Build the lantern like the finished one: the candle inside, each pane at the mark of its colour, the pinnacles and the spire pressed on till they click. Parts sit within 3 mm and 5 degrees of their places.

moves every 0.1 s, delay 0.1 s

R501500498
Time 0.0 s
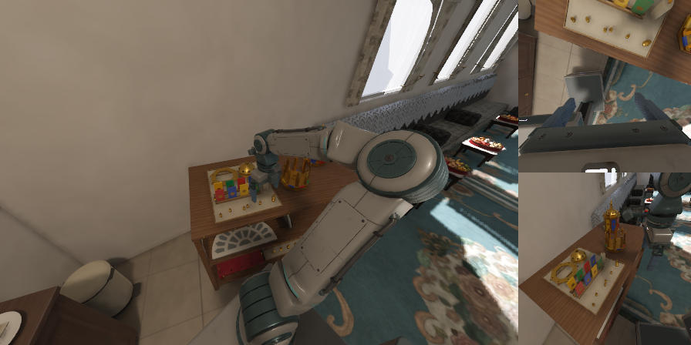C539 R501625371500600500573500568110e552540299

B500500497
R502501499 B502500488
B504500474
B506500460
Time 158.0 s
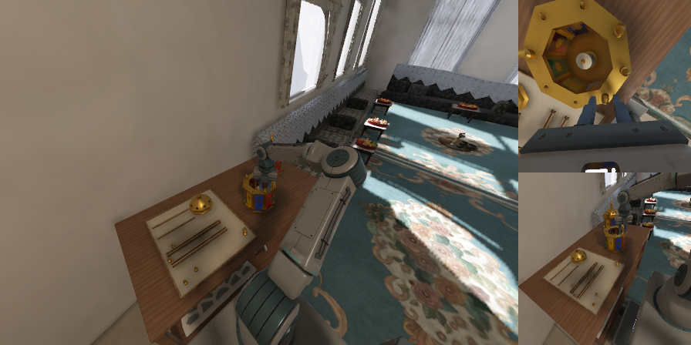C538 R503654412500600500599500484030e557570348

R500484502
R493478494
R481482480
R471493468
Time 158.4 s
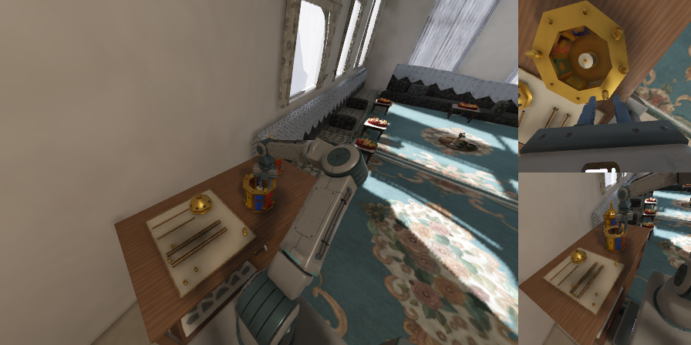C538 R501647410500600500599500484030e556565345

R466506463
R465515462
R465519463e481484499
R465520463500500501500
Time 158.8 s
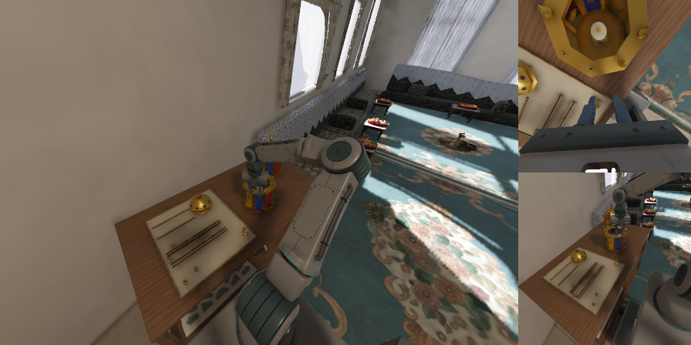C538 R489649396500600500599499484030e553560343

R466520463
R466520463
R465520463
R465520463
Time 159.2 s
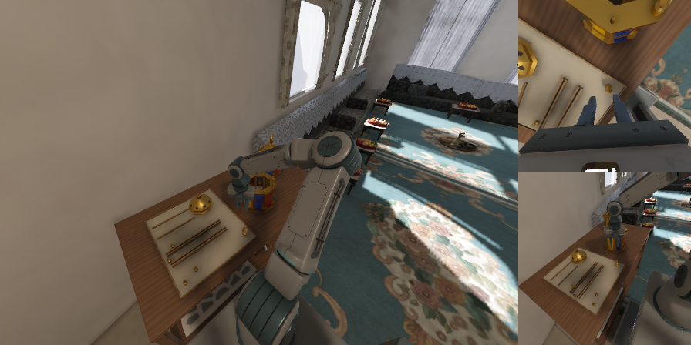C538 R473658378500600500599500483030e544557346

R466519463e459491514
R466519463e456493515
R466520463
R465520463
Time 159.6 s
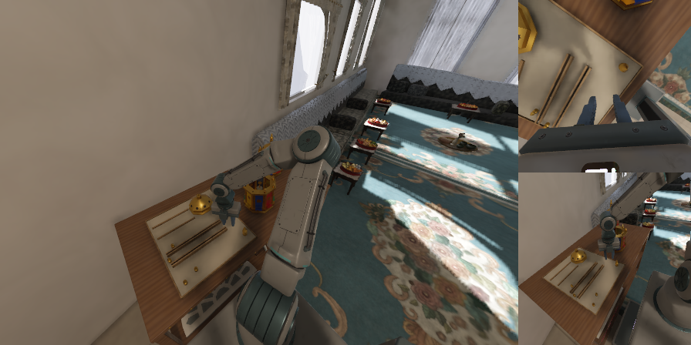C538 R459666362500600500599500483030e531556352

R465519463
R466519464
R466519463
R466519464
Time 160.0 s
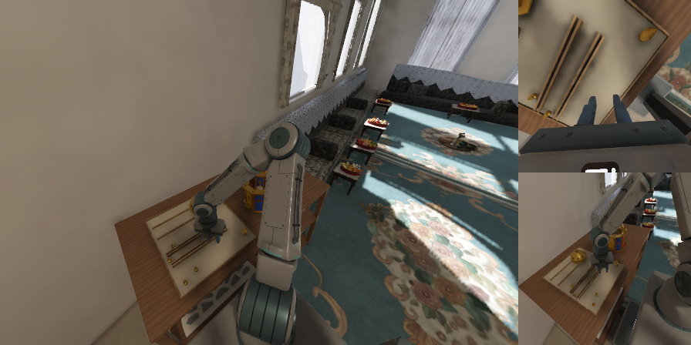C538 R445674347500600500599500483030e512557357

R468519465
R473516470
R480512478
R488507488
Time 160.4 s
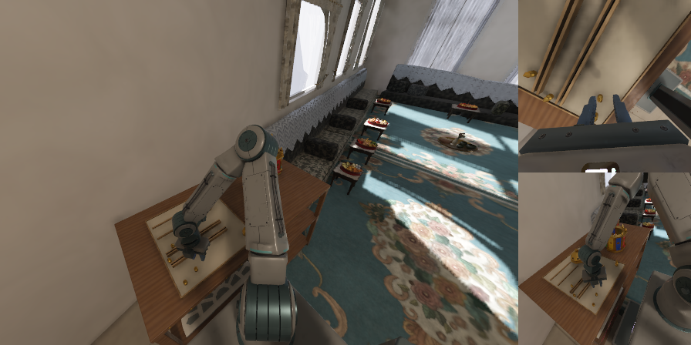C538 R432680333500600500599500484030e494561360

hold
R500501500
hold
hold
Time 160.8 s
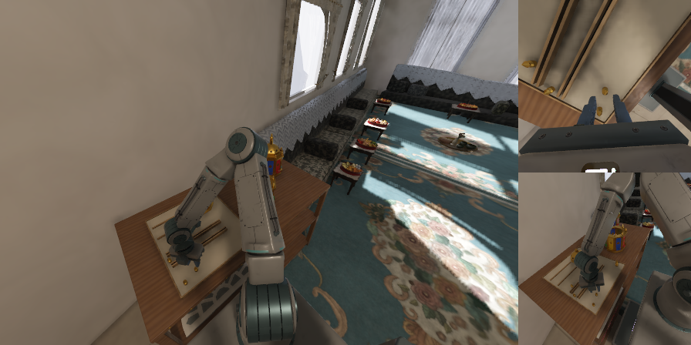C538 R430682330500600500599500483030e492562360

hold
R501508501
R501515501
R501521501e478522510
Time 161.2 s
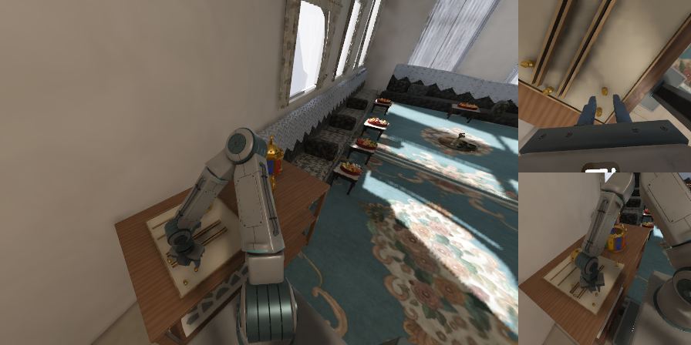C538 R430684330500600500599500483030e490564361

R500522501e482530515
R501519501e484529514
R500513501e484521509
hold
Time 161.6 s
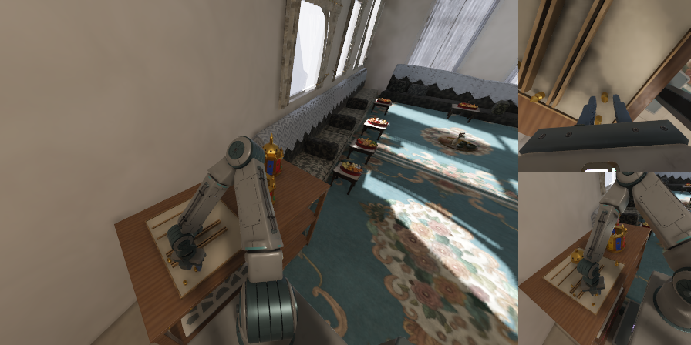C538 R430691330500600500599500483030e490574367

R501503501
R501501502
hold
R501500501500500500470
R501501501
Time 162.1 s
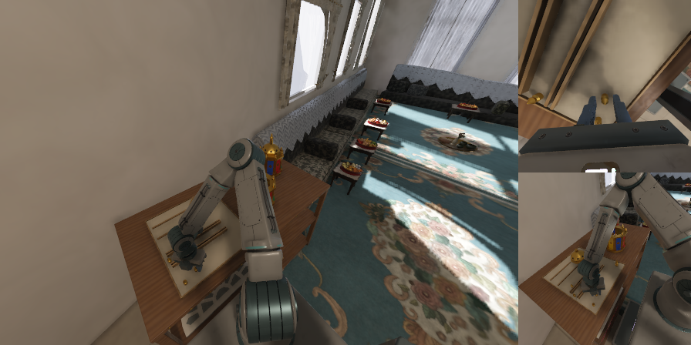C538 R430692330500600500599500483030e490574367

hold
hold
R500499501
R500489502
R502477504
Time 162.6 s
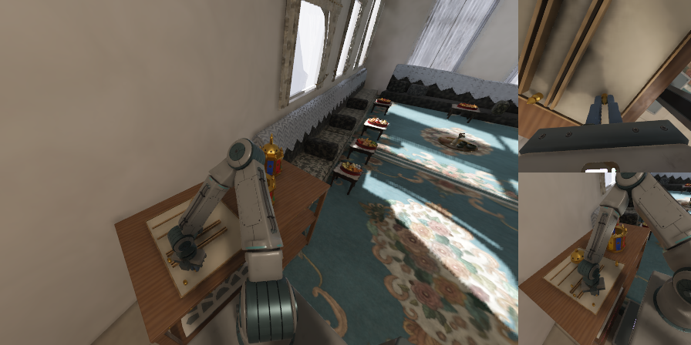C538 R430691330500600500599500483011e491573367

R508467514
R514463526
R519465537
R522470542
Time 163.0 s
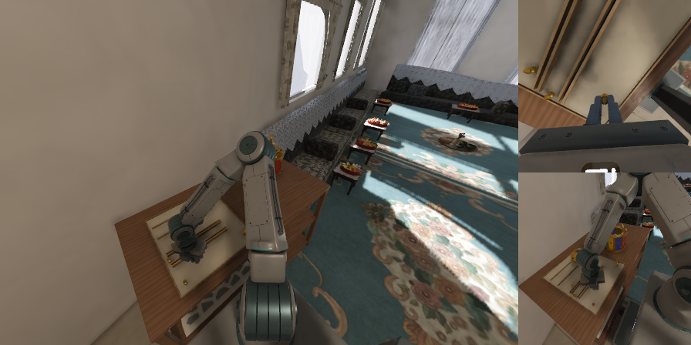C538 R434677337500600500599500484011e506564362

R523475545
R524478546
R524480547e522497494
R524480547e519499495
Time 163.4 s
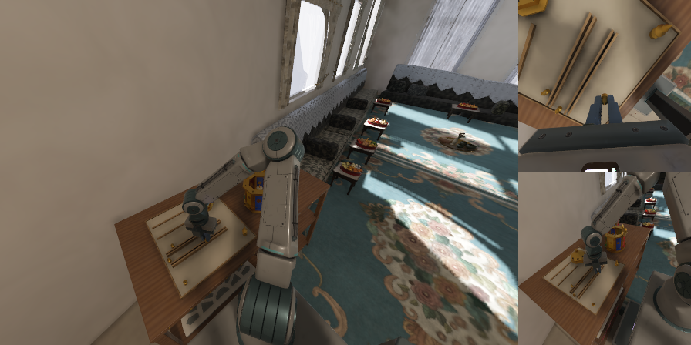C538 R443667355500600500599500483011e523562359

R524481548
R524482548
R524483547500500499500
R524484548
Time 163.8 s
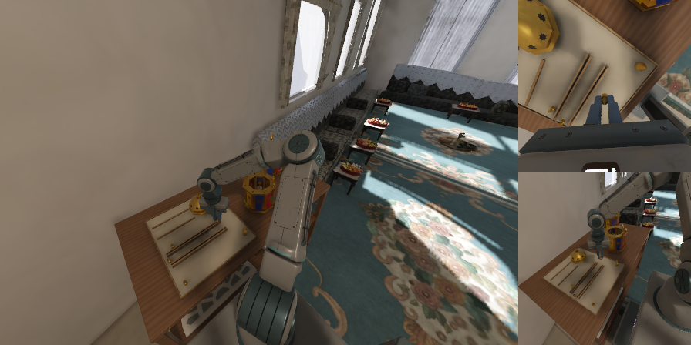C538 R452658374500600500599500484011e534564357

R524484548
R525484548e503503500
R525484548
R525484548
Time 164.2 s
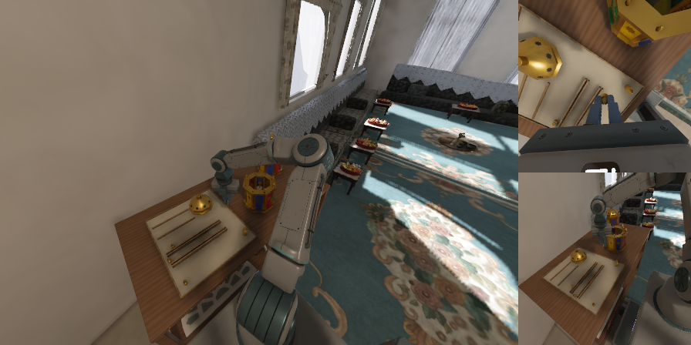C538 R462651393500600499599500483011e540567357

R524485549
R524487548
R523490547
R521493543
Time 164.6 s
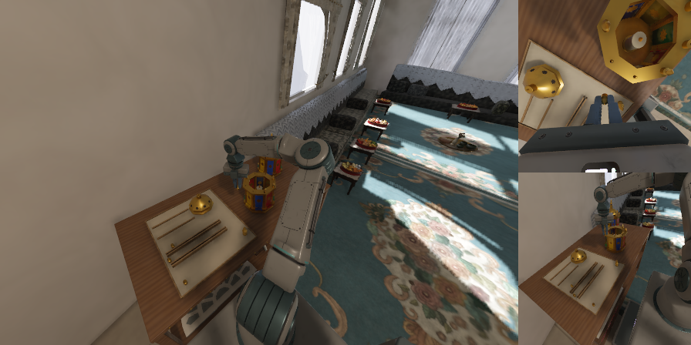C538 R472645413500600499599500483011e540571359

R515500531
R509507518
R503507507
hold
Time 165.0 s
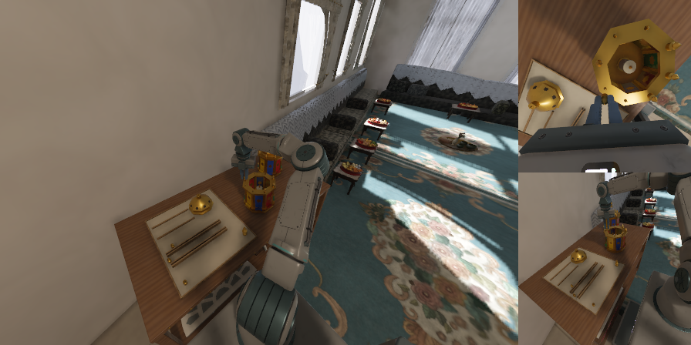C538 R477645423500600499599500483011e539575362

R501501501
hold
hold
hold
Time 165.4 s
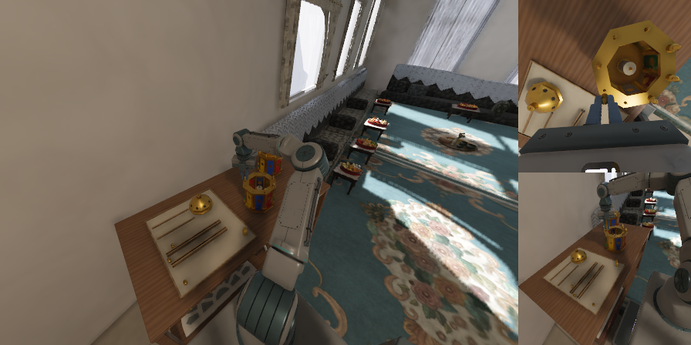C538 R477645424500600500599500483011e539575362

R501506501
R501511501
R501515502
R501514502
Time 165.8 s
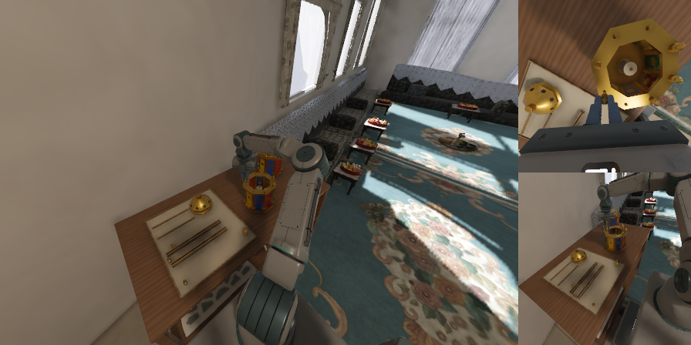C538 R477648423500600500599500483011e539576362

R501512501
R501511501
R500512501
R500513502
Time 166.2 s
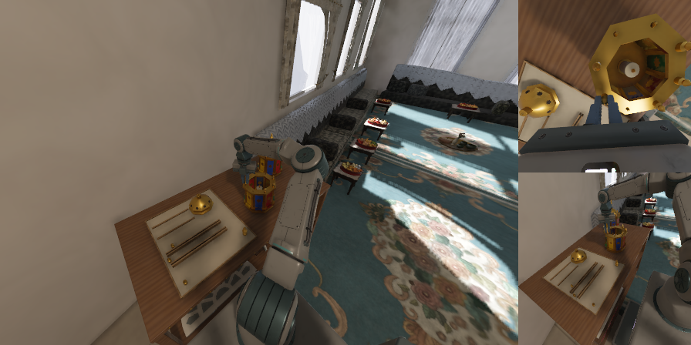C538 R477653423500600500599500483011e539578363

R500513502
R501515502
R501516502
hold
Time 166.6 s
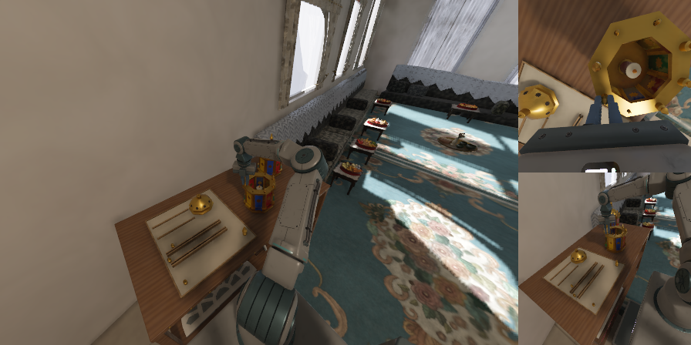C538 R477654424500600501599500483011e539579365

hold
R501507502
R501501502
R500500502
hold
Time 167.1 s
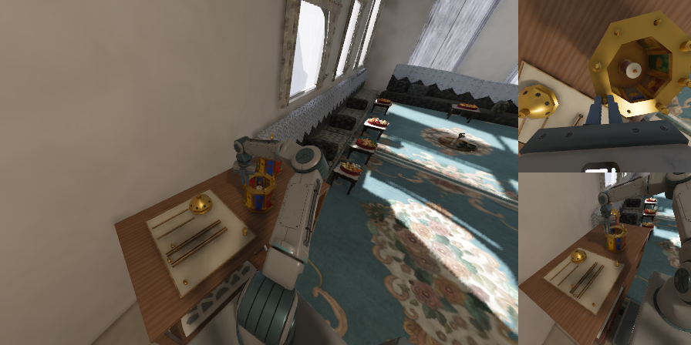C538 R477654423500600500599500483011e539579364

hold
R500500502499500500519
hold
hold
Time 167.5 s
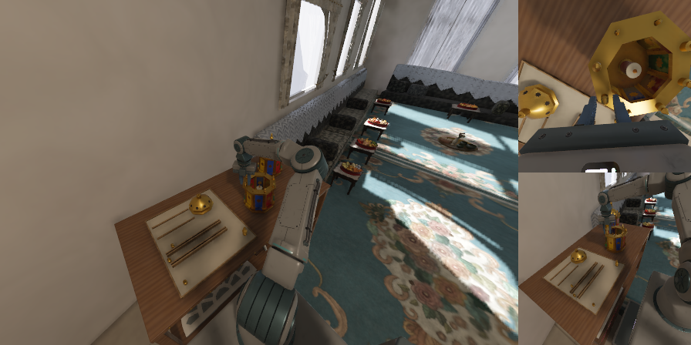C538 R477654424500600499599500483030e539579364

hold
R501500501
hold
R501494501
R500484501
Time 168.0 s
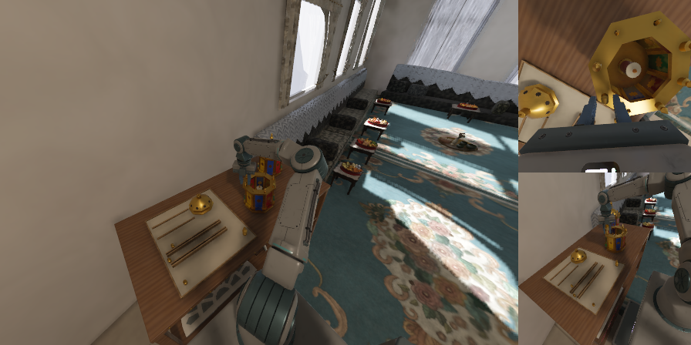C538 R477653423500600499599499483030e539578363

R495480491e497480491
R486487474
R479498460
R476507455500500500500
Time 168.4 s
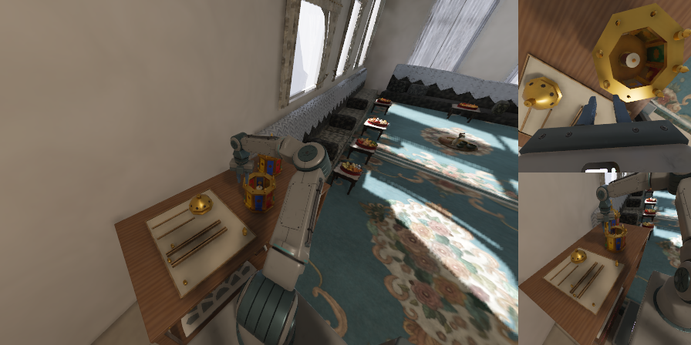C538 R472647414501600499599499483030e540573360

R476512454
R476514454
R475514453
R475515453e482484497
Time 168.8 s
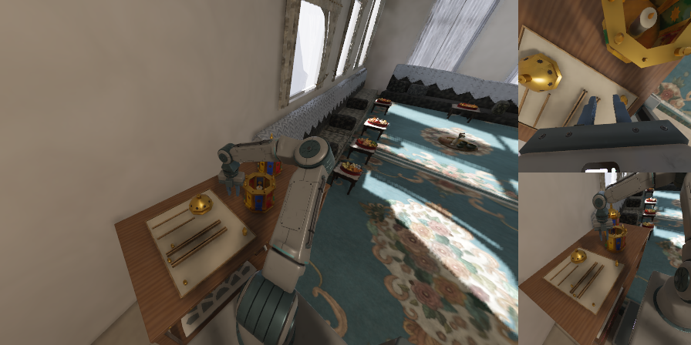C538 R462652394501600500599499483030e539567357

R476514453e479486499
R476514454
R476514454
R476514454500500501500
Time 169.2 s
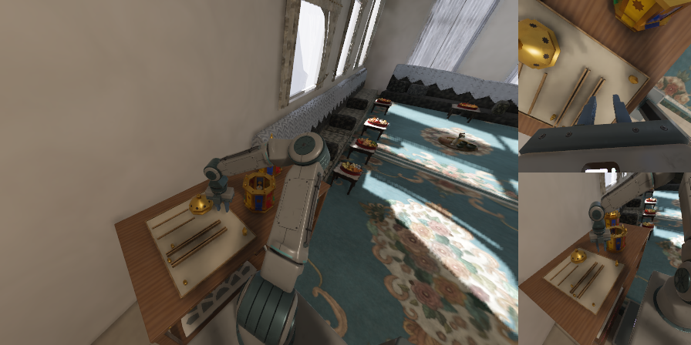C538 R453657377501600500599499483030e535564357

R476514453
R476514453e458490504
R475514454e454493505
R476513454e450494505
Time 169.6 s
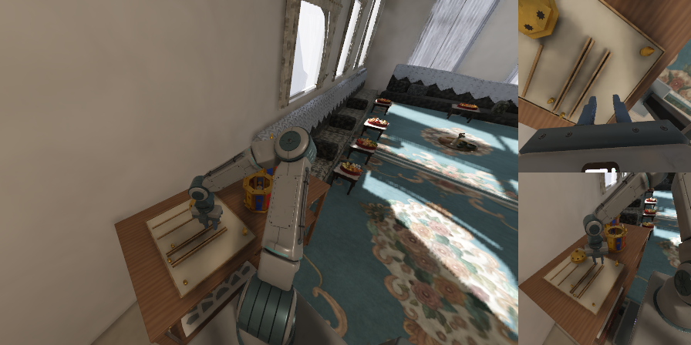C538 R442663355500600500599500483030e522560358

R476513454
R476514453
R476514454
R476513453
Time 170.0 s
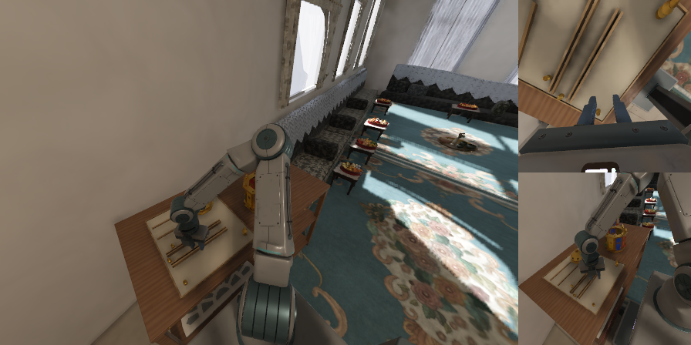C538 R432669335500600500599500483030e505559359

R478517456
R480523461
R485526472
R492524485
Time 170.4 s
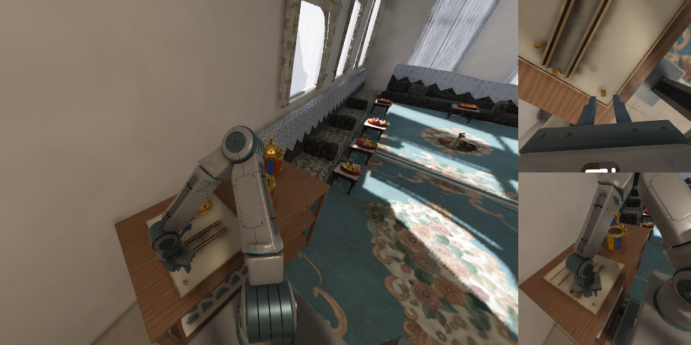C538 R424677319501600500599499483030e485562358

R498518496
R501509500
hold
hold
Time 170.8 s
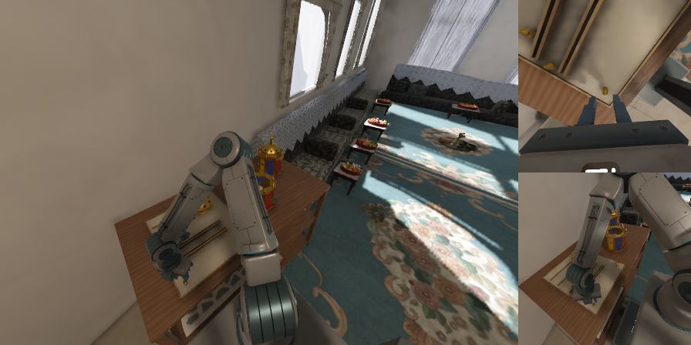C538 R423682317500600500599500483030e481565359

hold
R501501502
R501502502
R501508502
R501514501e477515502
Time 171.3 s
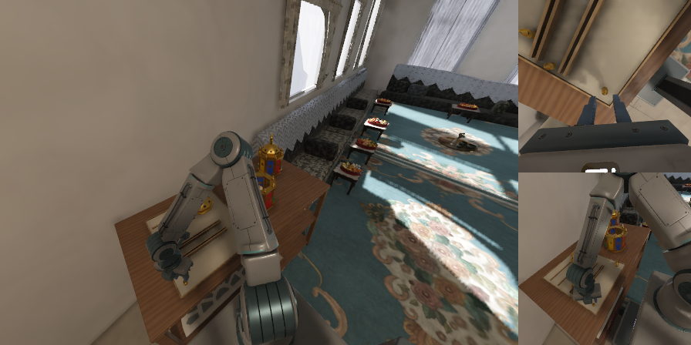C538 R423683318500600500599500483030e480565359

R501520501e477525508
R502522501e479531511
R502519501e479526507
R501513501
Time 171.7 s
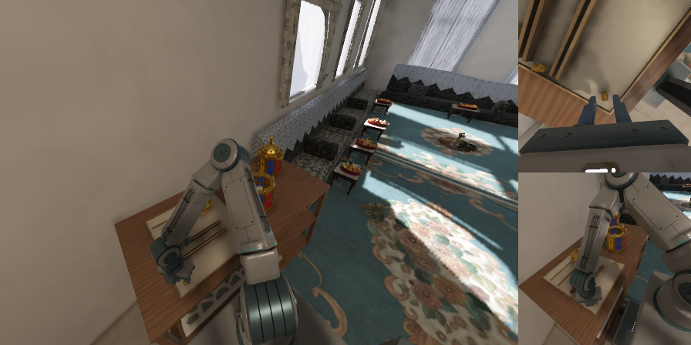C538 R424690317500600500599500483030e479574364

R500506501
hold
hold
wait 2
R501501502500500500470
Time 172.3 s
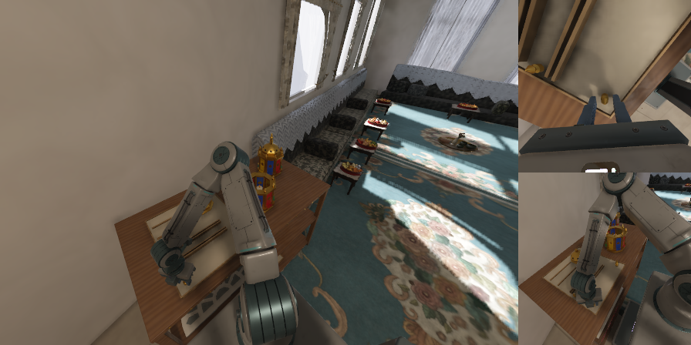C538 R423692317500600500599500483030e478576365

hold
hold
hold
R501499501
R502489503
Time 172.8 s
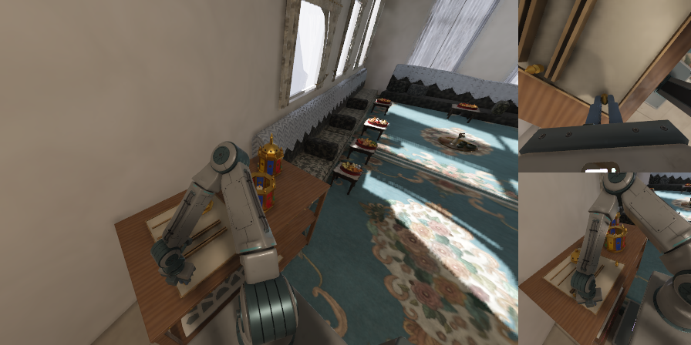C538 R424691318500600500599500483011e478575365

R505479508
R515473522
R525474535
R531476544
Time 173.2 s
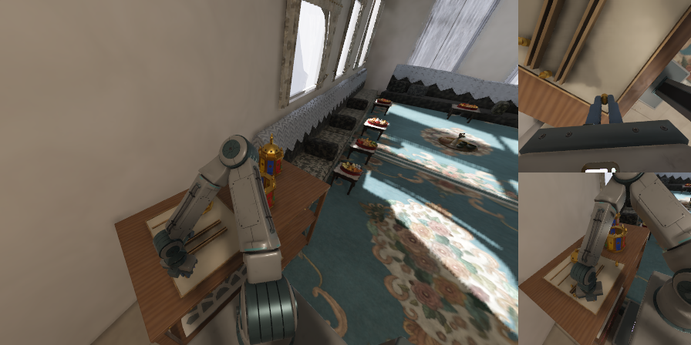C538 R429681325500600500599500483011e492567364

R532478546
R531479546
R531479546
R532479546
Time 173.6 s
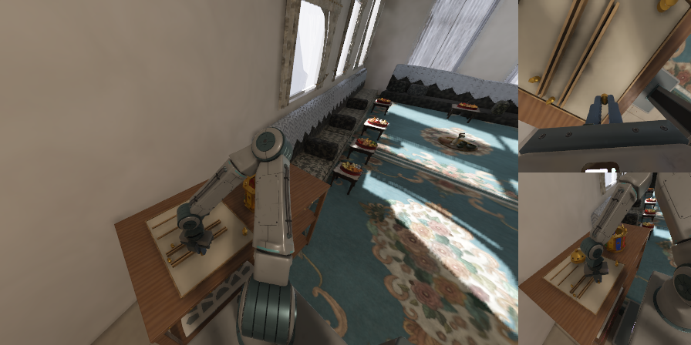C538 R441672344500600500599500483011e515562360

R532480545
R532480545e529496490
R531480546
R532480546
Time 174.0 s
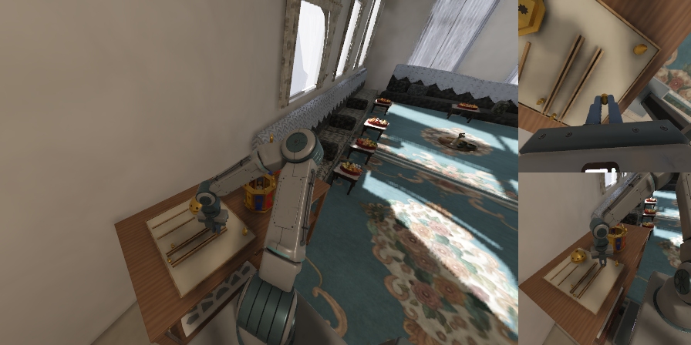C538 R454663362500600500599500483011e534562355

R531480546
R531480546
R532481546e512499493
R532481546
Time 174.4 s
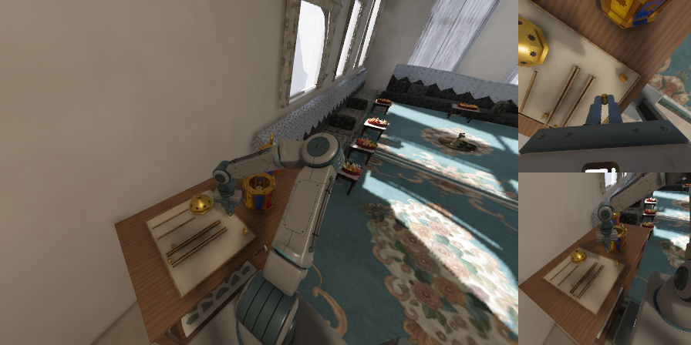C538 R465656378500600500599500483011e542562352

R532481546
R531482546
R531483546
R531486546e499503502
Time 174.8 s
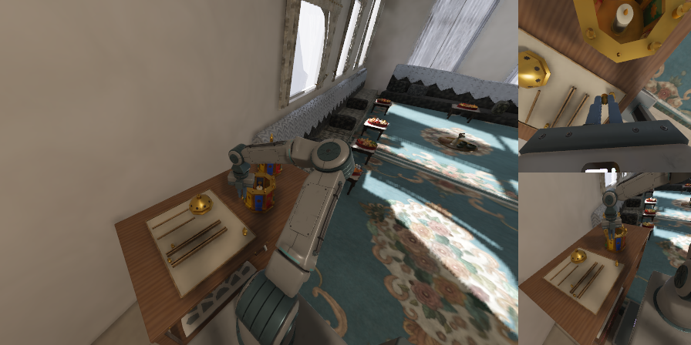C538 R479647399500600499599500483011e550566350

R528490542
R520498530
R512505518500500499500
R505506508
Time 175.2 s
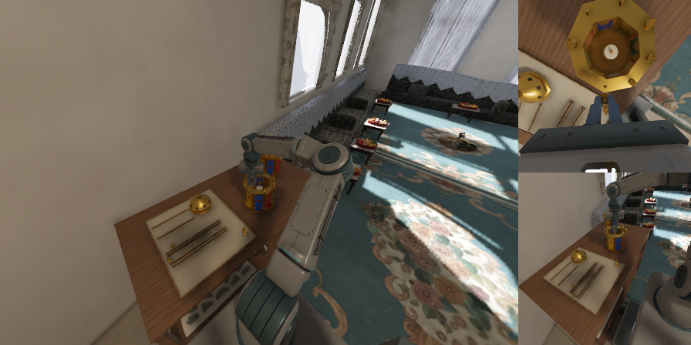C538 R487644411500600499599500483011e551570352

hold
hold
hold
hold
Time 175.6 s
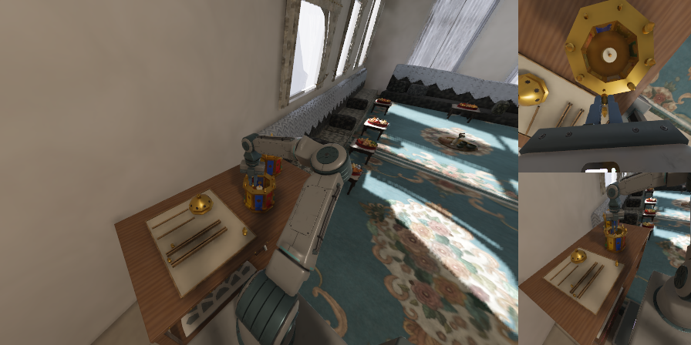C538 R488645412501600499599499483011e551571353

R501506501
R501511501
R500514501
R500514502
R501512502
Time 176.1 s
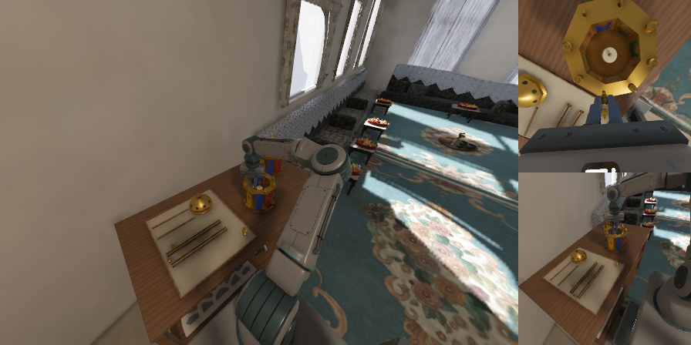C538 R488649412501600499599499483011e551573354

R501511502
R500511501
R500513501
R500514501
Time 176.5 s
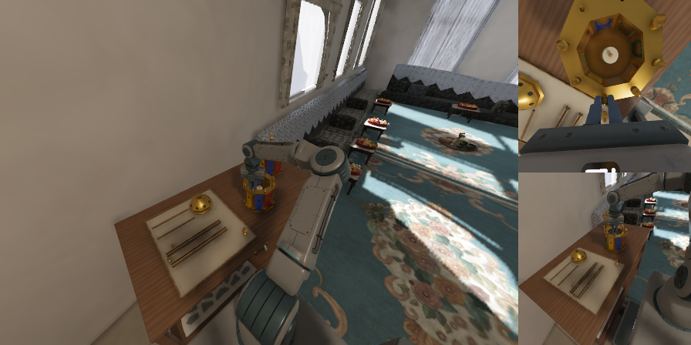C538 R488653412501600499599499483011e551574355

R501515501
R501515501
R501515501
hold
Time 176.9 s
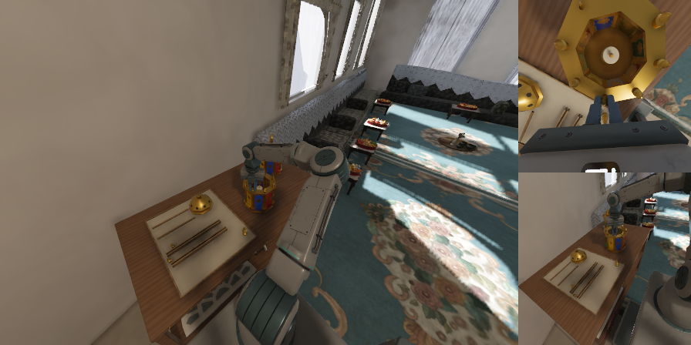C538 R488654413500600500599500483012e551575356

hold
R501507501
R501502501
R501500501
hold
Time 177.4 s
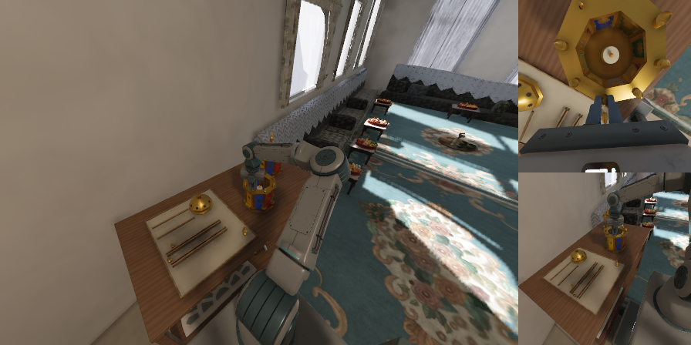C538 R488654412500600500599500483012e551574355

hold
R501500501499500500519
hold
hold
hold
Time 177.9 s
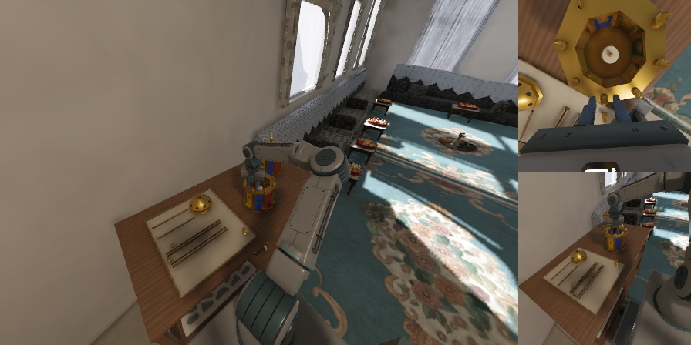C538 R488654412500600499599499483031e551575355

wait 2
R500495502
R500484501
R491478496500499500500
R476482487500496500500
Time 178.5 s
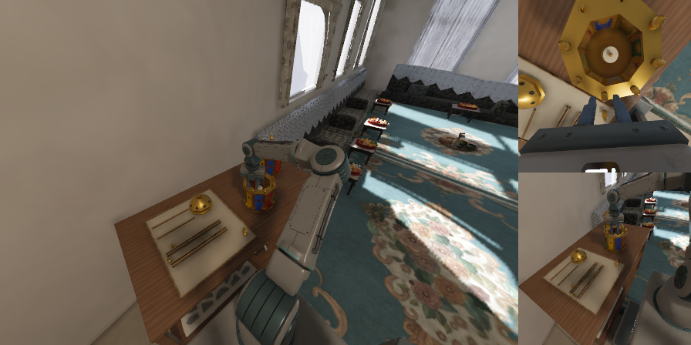C538 R487648411500600499599499484031e550572354

R462494479500492500500e481484501
R457506475500488500500e479490506
R457515475500486501500e476495510
R456519474500485501500e472497513
